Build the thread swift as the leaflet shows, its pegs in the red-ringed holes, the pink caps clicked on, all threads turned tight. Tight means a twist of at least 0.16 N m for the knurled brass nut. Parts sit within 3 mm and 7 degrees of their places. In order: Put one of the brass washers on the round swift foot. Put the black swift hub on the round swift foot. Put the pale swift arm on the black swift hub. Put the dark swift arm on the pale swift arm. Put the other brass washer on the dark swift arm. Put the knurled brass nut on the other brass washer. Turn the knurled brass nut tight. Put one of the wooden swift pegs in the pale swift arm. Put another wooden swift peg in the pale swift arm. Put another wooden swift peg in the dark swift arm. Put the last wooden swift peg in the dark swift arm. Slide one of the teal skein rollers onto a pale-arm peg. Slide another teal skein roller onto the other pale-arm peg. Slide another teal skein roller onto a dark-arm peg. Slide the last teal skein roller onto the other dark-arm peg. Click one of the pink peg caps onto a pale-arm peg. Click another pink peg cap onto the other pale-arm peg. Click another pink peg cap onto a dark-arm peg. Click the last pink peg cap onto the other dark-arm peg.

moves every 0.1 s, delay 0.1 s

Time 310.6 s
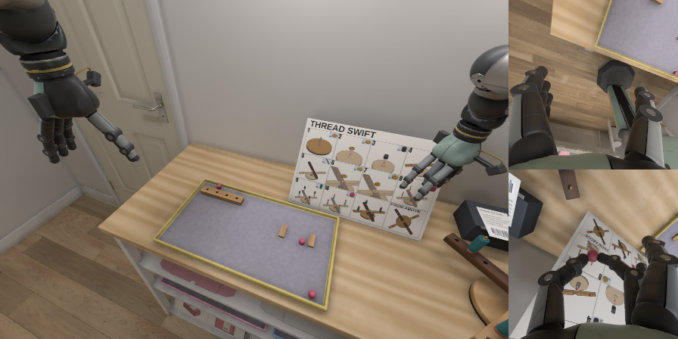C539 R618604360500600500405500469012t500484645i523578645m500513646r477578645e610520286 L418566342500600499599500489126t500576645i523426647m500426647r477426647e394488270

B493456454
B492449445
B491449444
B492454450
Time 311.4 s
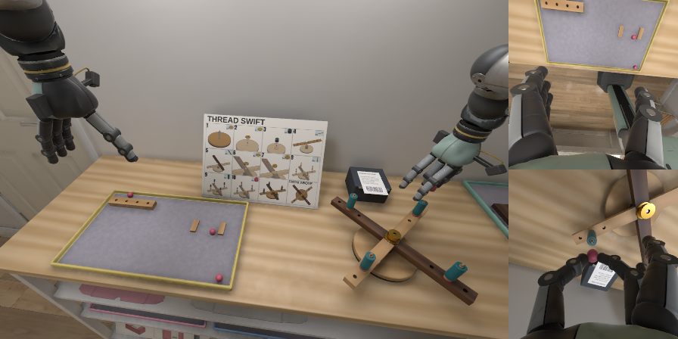C539 R616604361499600501405499469012t500484645i523578645m500513646r477578645e606520287 L417565342499600499599501489126t500576645i523426647m500426647r477426647e390488271

hold
hold
hold
hold
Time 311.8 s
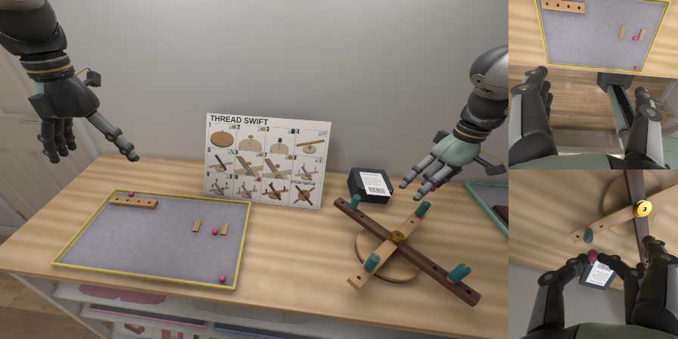C539 R618604360500600500405500469012t500484645i523578645m500513646r477578645e610520285 L418566342500600499599500489126t500576645i523426647m500426647r477426647e395488270

hold
hold
hold
hold
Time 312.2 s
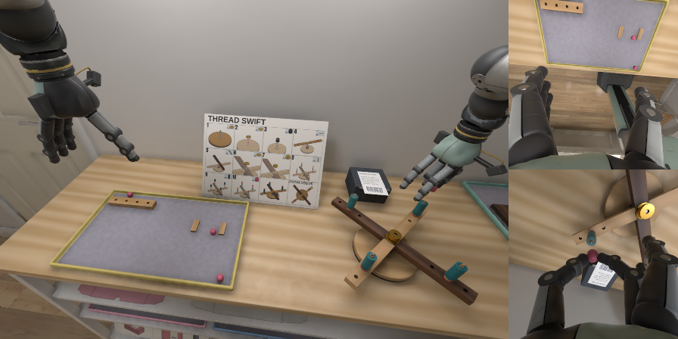C539 R618604360499600500405499469012t500484645i523578645m500513646r477578645e609520286 L418565342499600499599501489126t500576645i523426647m500426647r477426647e393488270

R501507498500500501500
R503515497500500503500
R503518497500500503500
R502515497500501502500
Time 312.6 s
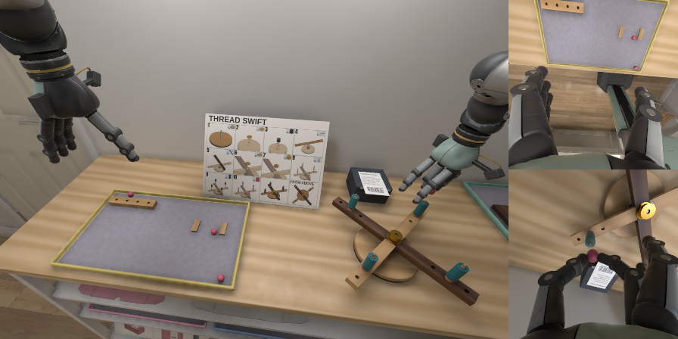C539 R618607360498600500405498469012t500484645i523578645m500513646r477578645e610522286 L418565342499600499599500489126t500576645i523426647m500426647r477426647e394488270

R501511498
R500507499500500501500
R499503498
hold
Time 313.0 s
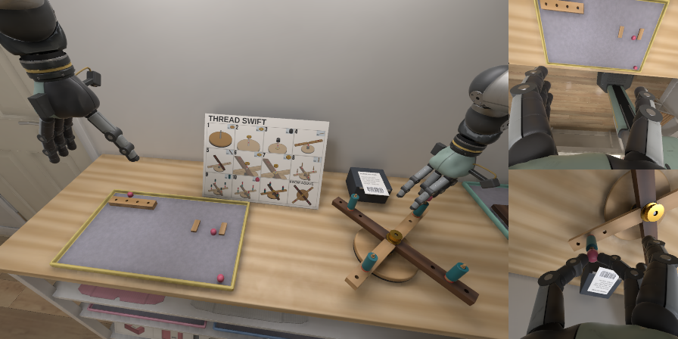C539 R619613360495600500405495469012t500484645i523578645m500513646r477578645e612525286 L418565342499600499599501489126t500576645i523426647m500426647r477426647e393488270

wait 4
R500499499
hold
R500499498
hold
hold
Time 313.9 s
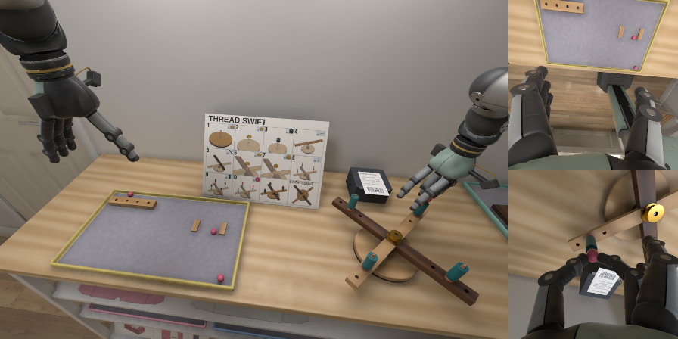C539 R619613360495600500405495469012t500484645i523578645m500513646r477578645e612526286 L418565342499600499599501489126t500576645i523426647m500426647r477426647e393488270

hold
R500501499501500499500
R500503499501500498500
R500505498
R500506498
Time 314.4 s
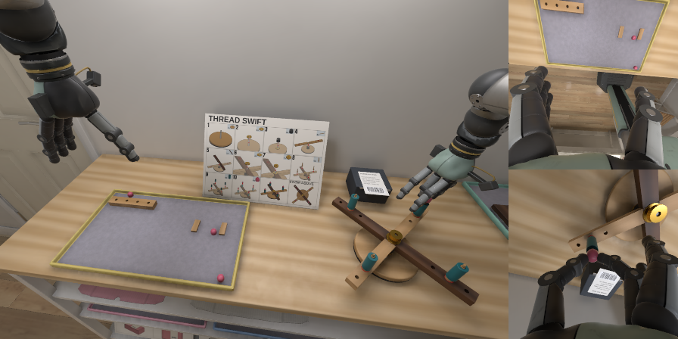C539 R619614360497600500405497469012t500484645i523578645m500513646r477578645e612526286 L418565342499600499599501489126t500576645i523426647m500426647r477426647e393488270

hold
hold
R499499499
hold
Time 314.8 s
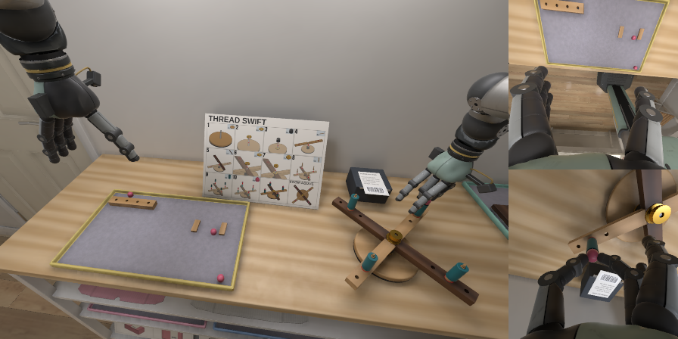C539 R619616360497600500405497469012t500484645i523578645m500513646r477578645e613526286 L418565342499600499599501489126t500576645i523426647m500426647r477426647e393488270

R500500499t500513494i500501500m500483493r500501500
R500503499t500518491m500475488
R500506499m500474487
R500508499t500518492i500499500r500499500
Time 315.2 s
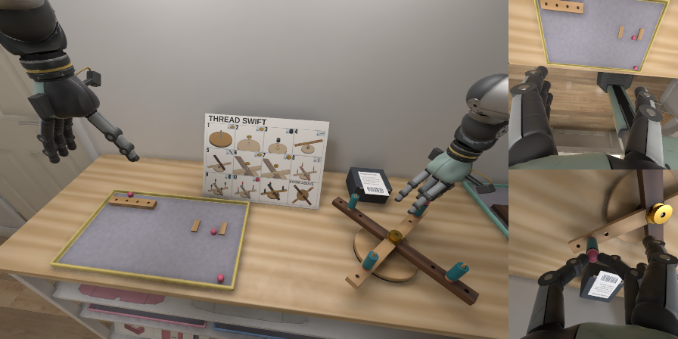C539 R619617360497600500405497469011t500485644i523579645m500513646r477579645e613527286 L418565342499600499599501489126t500576645i523426647m500426647r477426647e394488270

R501508499m500473487
R501508499
R501510499
R501510499
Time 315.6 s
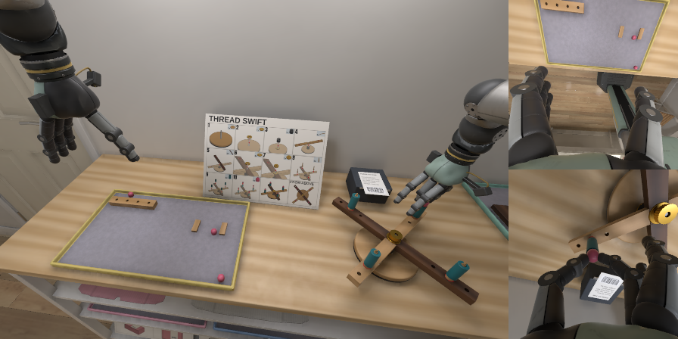C539 R619619361497600501405497469011t500485644i523577645m500514646r477577645e613528287 L418565342500600499599500489126t500576645i523426647m500426647r477426647e394488271

R501508498
R500503497
R500498496t500516493m500472486e502505500
R499494497e501502499
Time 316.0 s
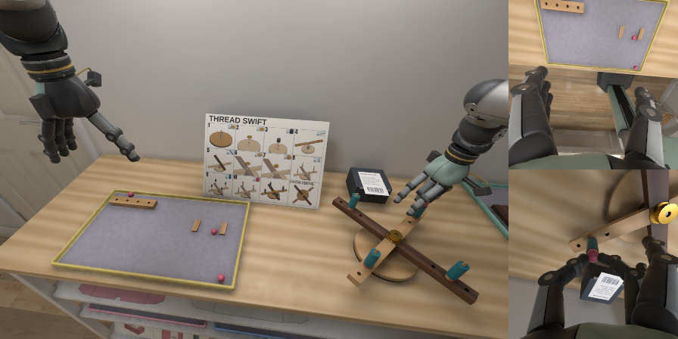C539 R619618360497600501405497469011t500485644i523578645m500513646r477577645e613529287 L418566342500600499599500489126t500576645i523426647m500426647r477426647e394488271

R499490497
R499488497t500515494m500476489
R499489498t500509497i500499501m500485494r500499501
R499494499t500507497m500488495
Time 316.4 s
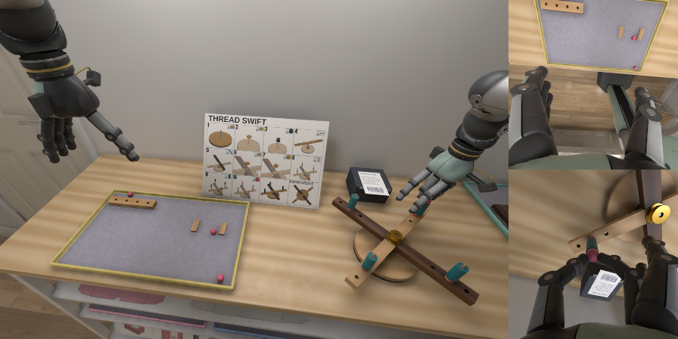C539 R619615360497600500405497469011t500485644i523578645m500513646r477577645e613528286 L418565342499600499599501489126t500576645i523426647m500426647r477426647e394488270

hold
Rt500508497
Rr500501500
hold
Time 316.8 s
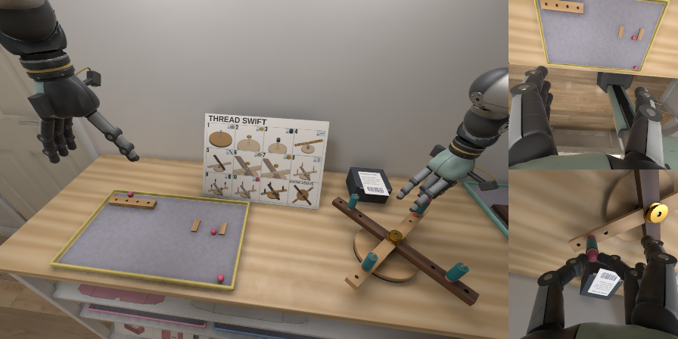C539 R619614360497600500405497469012t500484644i523577646m500513646r477577646e613527286 L418565342499600499599501489126t500576645i523426647m500426647r477426647e393488270

hold
R500502498
R500506498
hold
hold
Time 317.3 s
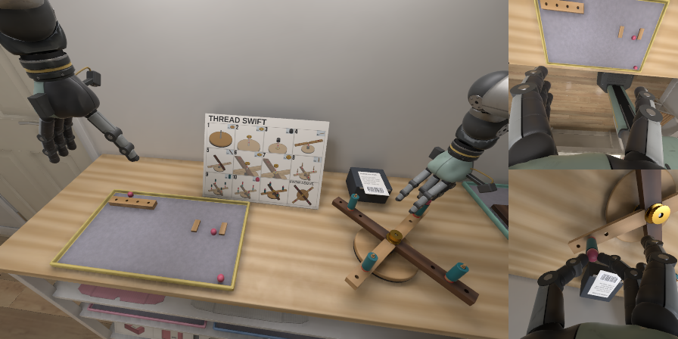C539 R619616359497600500405497469012t500484644i523577646m500513646r477578646e614528286 L418565342499600499599501489126t500576645i523426647m500426647r477426647e394488270

R499499499
R499499499
Rt500506498i500501500m500491497r500500499
R500500499t500502499i500501500m500497499r500500499
R500501499t500499500i500499500m500501500r500501500
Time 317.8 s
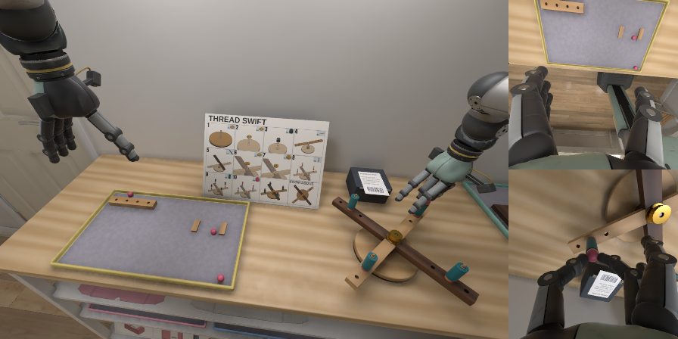C539 R619616360497600500405497469012t500484644i523577646m500513646r477578646e614528286 L418565342499600499599501489126t500576645i523426647m500426647r477426647e394488270

Ri500499500r500501500
Rt500499500
Rt500499500m500501500
R499497498t500497500m500503500
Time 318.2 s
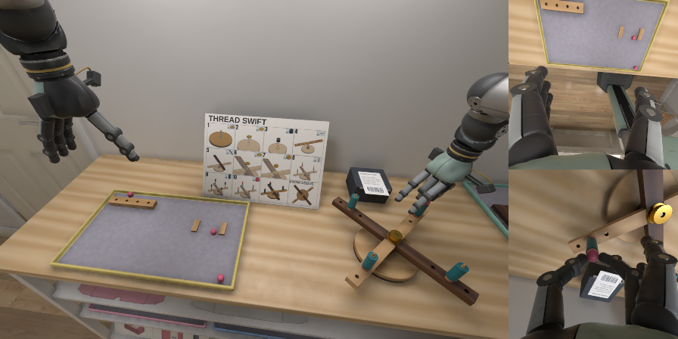C539 R619616360497600500405497469015t500482644i523576646m500515647r477578645e614528286 L418565342499600499599501489126t500576645i523426647m500426647r477426647e394488270

R498487498t500493500i500509496m500507500r500508496
R495477498i500514493r500514492
R484477496500503500500t500496500i500517490r500517489
R472483494500505499500i500516489m500502500r500516489
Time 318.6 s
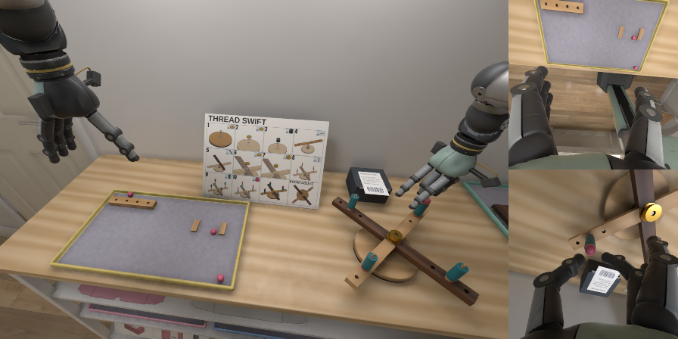C539 R617610359497600501405497470026t500477645i523586641m500521647r477587641e613526285 L418565342499600499599501489126t500576645i523426647m500426647r477426647e393488270

R461493492500507499500i500512491r500512491
R452502491500508499500i500509493r500508494
R445506490499509499500e492494505
R441507490499510500500i500503497r500502498e486491508
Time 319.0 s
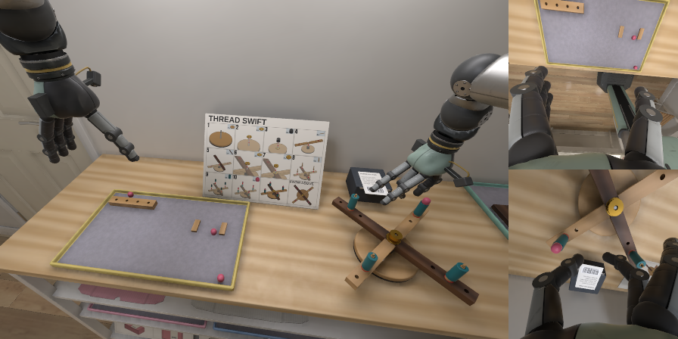C539 R599608356499600501402499481028t500476645i523600631m500522647r477601630e614524283 L418565342499600499599501489126t500576645i523426647m500426647r477426647e394488270

R439506490499511500500i500502498e486497511
R441506489500511500500e485502514
R450506491500509500500r500503497
R460505492500507500500e484499512
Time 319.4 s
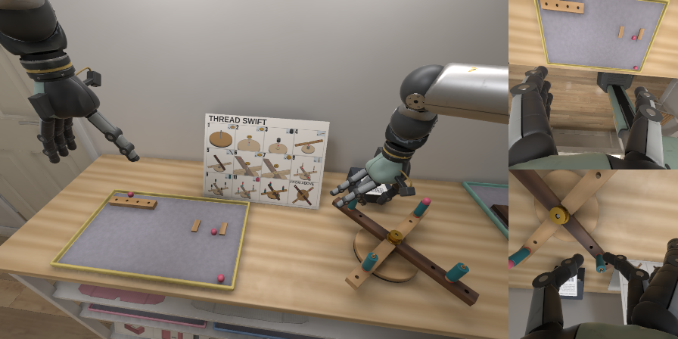C539 R573611352500600501400500497028t500476645i523602629m500522647r477600632e609521287 L418565342499600499599500489126t500576645i523426647m500426647r477426647e394488270

R472502495500505500500e484492508
R483501496500503500500
R492500497
R499500498500500501500
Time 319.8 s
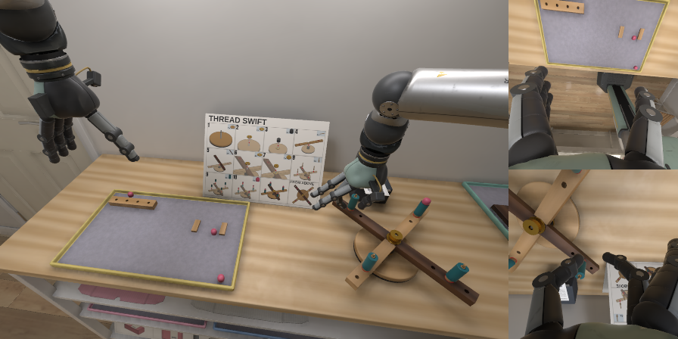C539 R562613350501600500400501503028t500476645i523602629m500522647r477601631e603519291 L418565342499600499599500489126t500576645i523426647m500426647r477426647e394488270

hold
hold
R500499499
hold
B497502501
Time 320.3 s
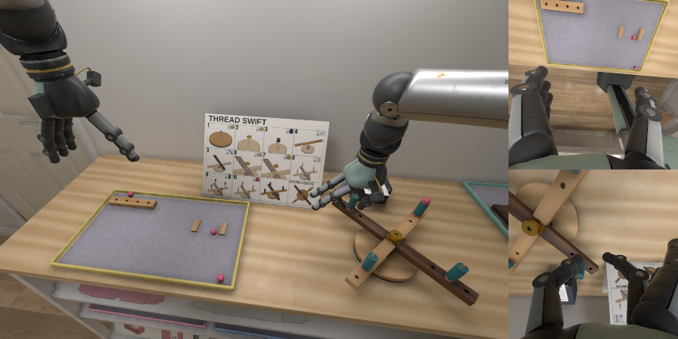C539 R562613350500600500400500503028t500476645i523602629m500522647r477601631e603520291 L418565342499600499599500489126t500576645i523426647m500426647r477426647e394488270

B490508506
B479516512
B469524517
B460530522
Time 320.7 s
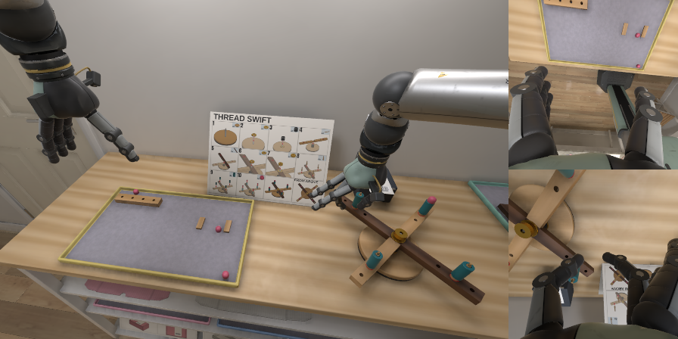C539 R561614349499600500400499503028t500476645i523602629m500522647r477601631e601519289 L418565341499600499599501489126t500576645i523426647m500426647r477426647e392488268

B455534525
B452536527
B453536526
B456533524
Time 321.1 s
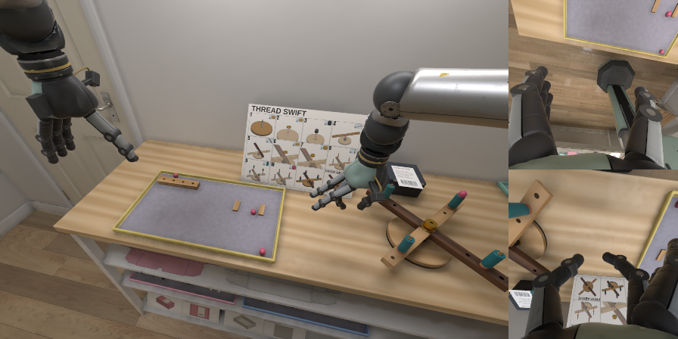C539 R562612350500600500400500503028t500476645i523602629m500522647r477601631e604519290 L418565342500600499599500489126t500576645i523426647m500426647r477426647e394488270

B462529522
B470522517
B480515512
B491507506
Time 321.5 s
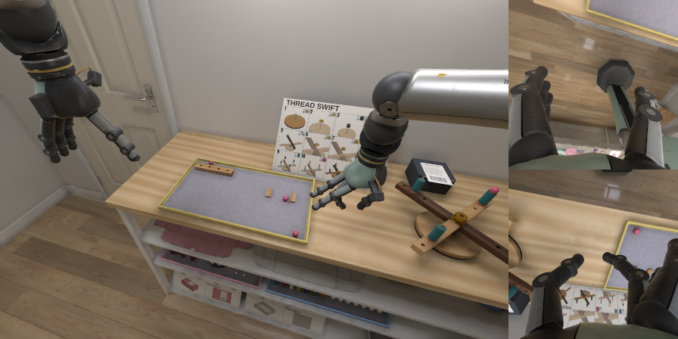C539 R563612351500600501400500503028t500476645i523602629m500522647r477601631e604520292 L419565343500600500599500489126t500576645i523426647m500426647r477426647e395488271

hold
hold
hold
hold
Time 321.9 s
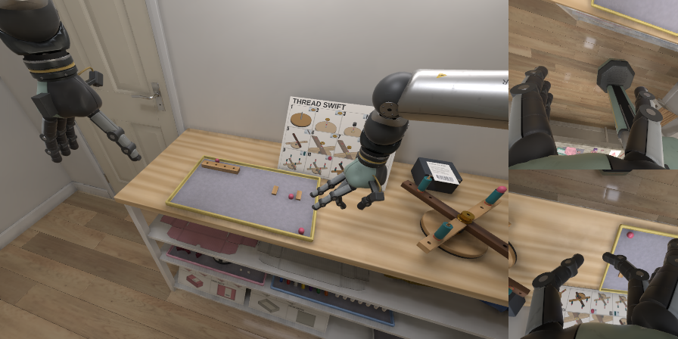C539 R562613351500600500400500503028t500476645i523602629m500522647r477601631e602520291 L418566343499600499599501489126t500576645i523426647m500426647r477426647e394488270

hold
hold
hold
hold
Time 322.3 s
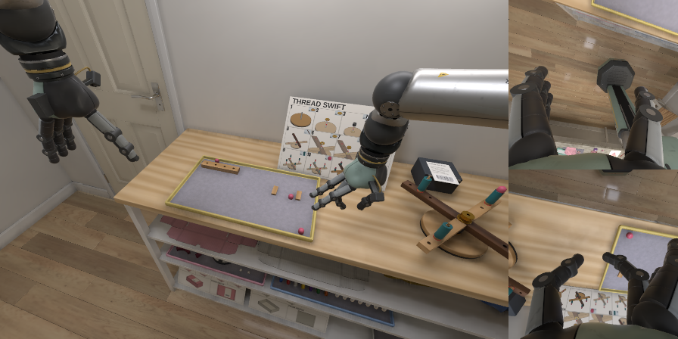C539 R562613350500600501400500503028t500476645i523602629m500522647r477601631e603520291 L418565342500600500599500489126t500576645i523426647m500426647r477426647e394488270

hold
R490508501m500499500r500502498
R478517503m500498499
R467527506t500505499i500498502m500492498r500501499
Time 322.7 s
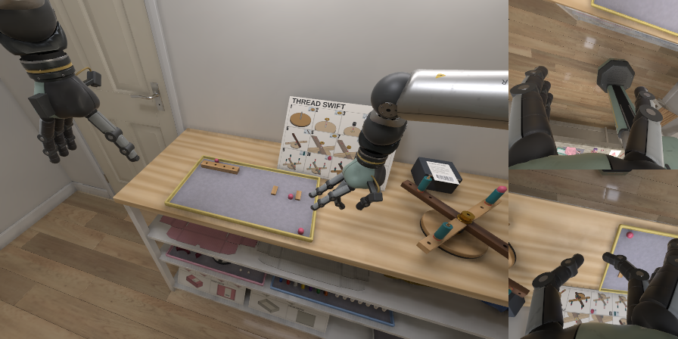C539 R560614351500600500400500503028t500476645i523602629m500522647r477601631e601520292 L418565342499600499599501489126t500576645i523426647m500426647r477426647e393488270

R459533508t500502500i500501500m500499500r500502498
R459534509t500503499i500499501m500495498r500502498
R462532507t500500501i500501499m500503501r500504496
R470526505r500504496e472516516
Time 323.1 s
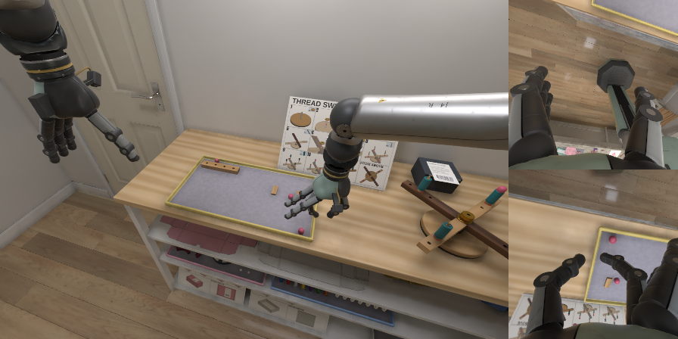C539 R544628354500600500400500503022t500479644i523602629m500518646r477599632e590529302 L418565342499600499599500489126t500576645i523426647m500426647r477426647e394488270

R479521503
R489517501
R497513499
R501507499
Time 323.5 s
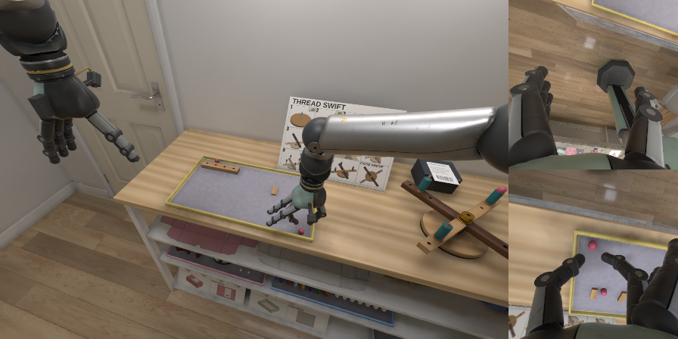C539 R534639356500600500400500503024t500478645i523603629m500520646r477599632e581535307 L418566342500600499599500489126t500576645i523426647m500426647r477426647e394488270

hold
R501499499
hold
R500501498
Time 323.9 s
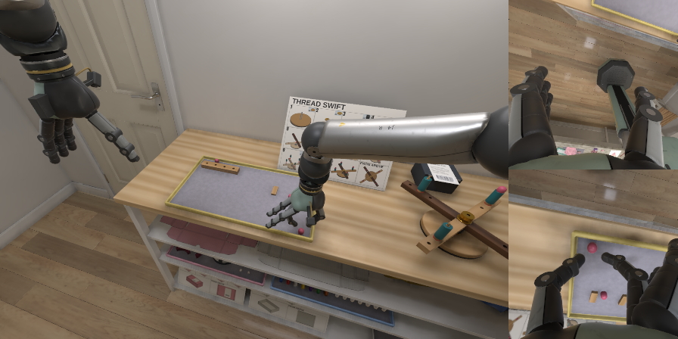C539 R533641356500600500400499503024t500478645i523603629m500520646r477599632e581536307 L418566342499600499599500489126t500576645i523426647m500426647r477426647e394488270

R501508498
R502514499
R502514499
R501510499
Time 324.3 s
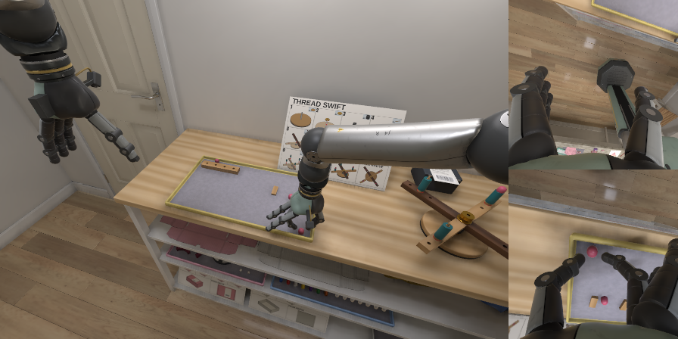C539 R534645356500600500400500503024t500478645i523603629m500520646r477599632e581539308 L418566342500600499599500489126t500576645i523426647m500426647r477426647e394488270

R500505498
hold
R501499499
hold
hold
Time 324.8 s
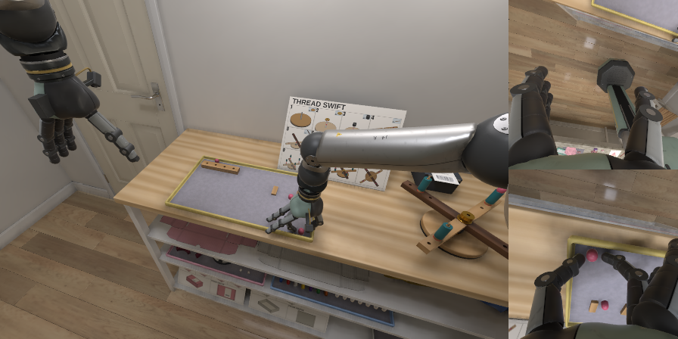C539 R534647356500600500400500503024t500478645i523603629m500520646r477599632e581541308 L418566342500600499599500489126t500576645i523426647m500426647r477426647e394488270

hold
R501500499t500504500m500497500r500503497
R501501499t500506500m500495500
hold
Rt500506500m500495500
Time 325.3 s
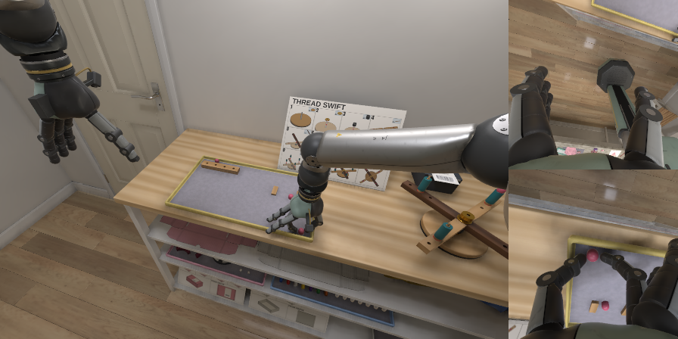C539 R534648356499600500400499503018t500481645i523603629m500517647r477599632e581541308 L418566342500600499599500489126t500576645i523426647m500426647r477426647e394488270

Rt500506500m500495500
Rt500502499i500500501m500497499
Rt500505498i500496503m500492497r500502499
R500498498t500505497i500494505m500490496r500498502
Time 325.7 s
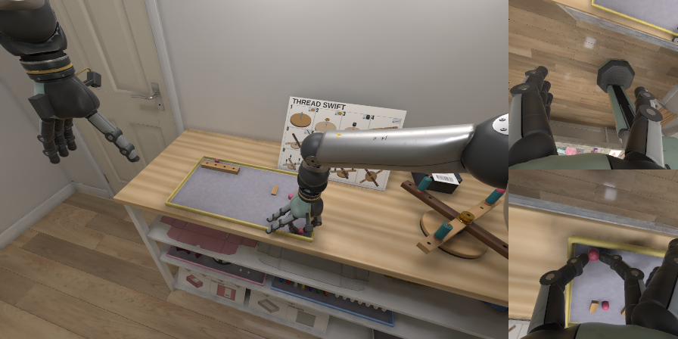C539 R534647356499600500400499503014t500484646i523603628m500516647r477599633e581541308 L418566342500600499599500489126t500576645i523426647m500426647r477426647e394488270

R501491498t500508497i500492507m500489496r500495504
R504483498i500493505m500489496r500493505
R512482496i500495503m500489496r500493505
R523484494500499500500i500496503m500488496r500494504
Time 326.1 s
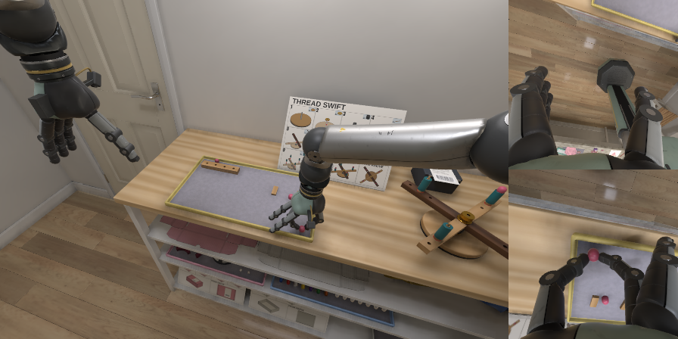C539 R535643356499600501400499503012t500485645i523593637m500515647r477594637e582539307 L418566342500600499599500489126t500576645i523426647m500426647r477426647e394488270

R537482492500498500500i500494504r500493504e525485487
R548479490500497500500i500493504r500493504e531483482
R554476489500497500500t500508497i500497502m500488495r500493504e536483477
R556475488499497500500i500498501m500487495r500493504e535484474
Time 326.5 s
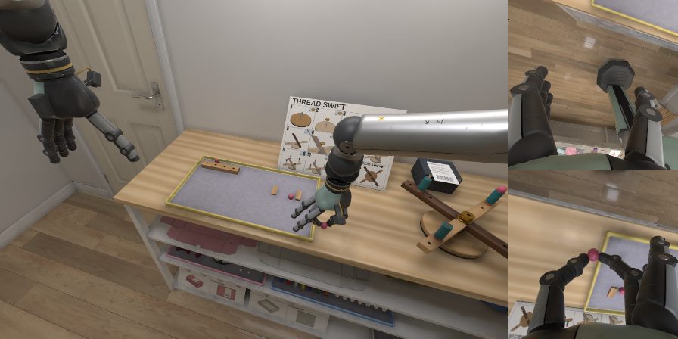C539 R552635353500600501400500500012t500485645i523585642m500515647r477586641e594532301 L418566342500600499599500489126t500576645i523426647m500426647r477426647e394488270

R556475488499497500500t500509496i500498501m500486494e533486473
R556476488500497500500t500510496i500499501m500485494e530488472
R556475488500497500500t500511496i500498501m500483493
R556475488500496500500i500499500
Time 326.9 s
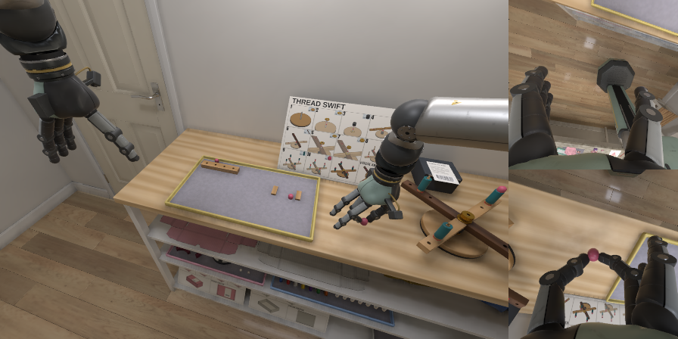C539 R577624348499600501400499495012t500485645i523585642m500514647r477581644e610525288 L418565342500600499599500489126t500576645i523426647m500426647r477426647e394488270

R556475488500496499500i500502499r500499500
R556476488499497499500i500500499e516491476
R555476489499497500500i500499501r500499500e512491479
R552476489500497500500i500499500r500498501e510493481
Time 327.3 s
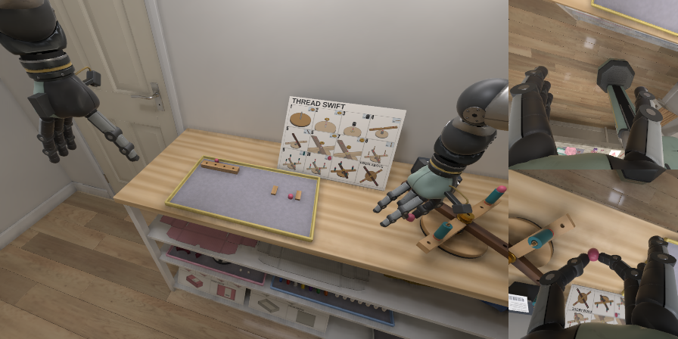C539 R601613344499600500401499489011t500485645i523584643m500514646r477579645e620521275 L418565342499600499599500489126t500576645i523426647m500426647r477426647e393488270

R545480490500498499500i500498501e507495485
R536484492500498499500i500500499
R524488494i500498501
R514492496
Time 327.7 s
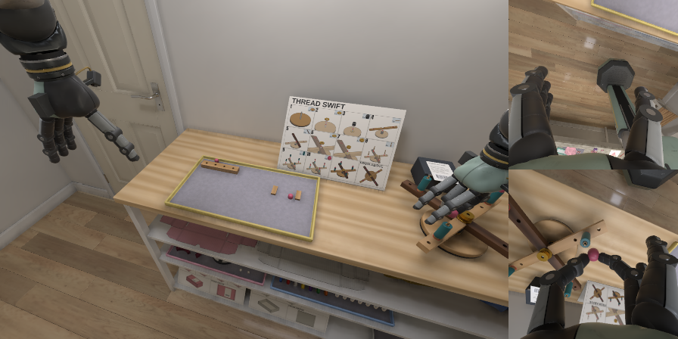C539 R620605340499600500401499486011t500485645i523582643m500514646r477578645e624519267 L418565342499600499599501489126t500576645i523426647m500426647r477426647e393488270

R507496498i500496502
hold
R499499499i500498501
hold
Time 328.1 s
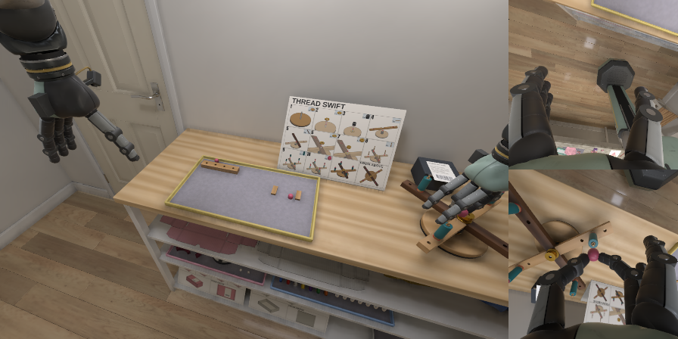C539 R623604340500600500401500486011t500485645i523579645m500514646r477577646e625519266 L418565342499600499599501489126t500576645i523426647m500426647r477426647e394488270

Ri500499500
hold
hold
R499499499
hold
R499499499
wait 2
R500508501
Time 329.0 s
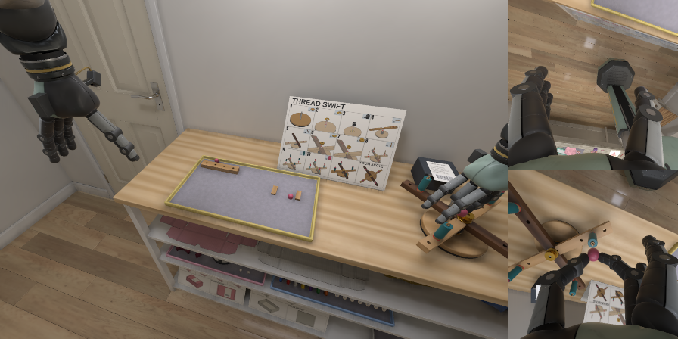C539 R623604340500600500401500486011t500485645i523578645m500514646r477577646e625518266 L418565342499600499599501489126t500576645i523426647m500426647r477426647e394488270

R500516502501499501500
R500517502
R500515501
R500511500
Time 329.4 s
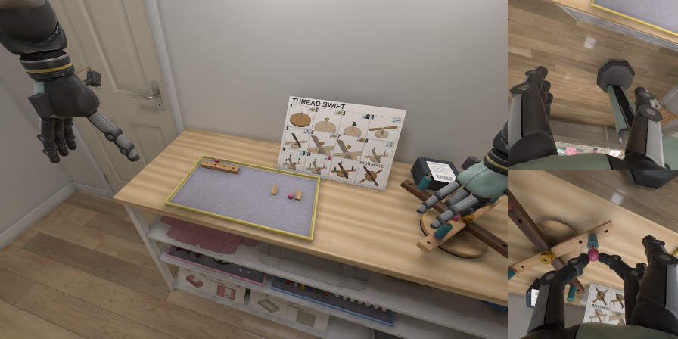C539 R623610341499600501401499485011t500485645i523578645m500514646r477577646e625521267 L418565342499600499599501489126t500576645i523426647m500426647r477426647e393488270

R499508499
R499503499
hold
hold
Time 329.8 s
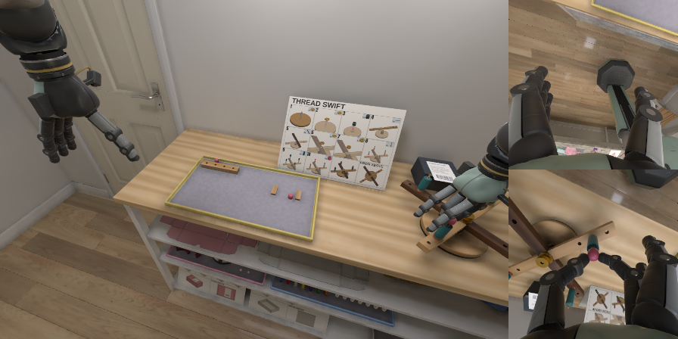C539 R623613341499600501401499485011t500485645i523578645m500514646r477577646e626523268 L418565342499600499599501489126t500576645i523426647m500426647r477426647e394488270

R500500499501500501500
R500502498
R500504498
R499505498
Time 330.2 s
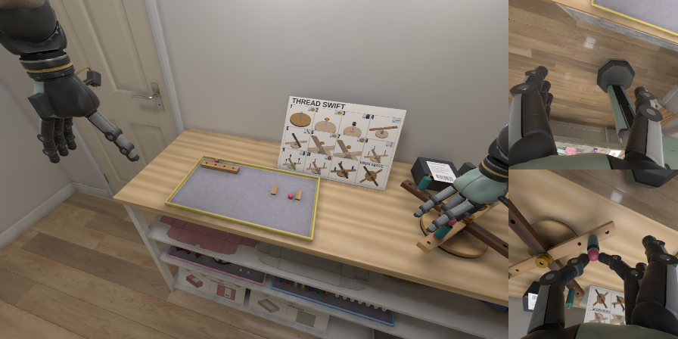C539 R623614341498600502401498485011t500485645i523578645m500514646r477577646e627524267 L418565342499600499599501489126t500576645i523426647m500426647r477426647e394488270

R499503499
hold
R500499499501500500500
hold
